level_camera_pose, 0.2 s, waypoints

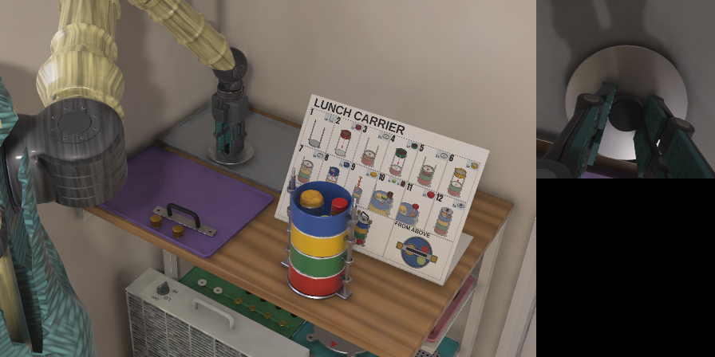R -74 1087 1653, 0 100 1, 83 1 -56, 30. Base. Camera 1985, 1 59 81, 100 -2 0
R481772663500600501583501444030 B500500500

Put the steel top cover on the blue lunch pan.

R482762662500600501583501444000
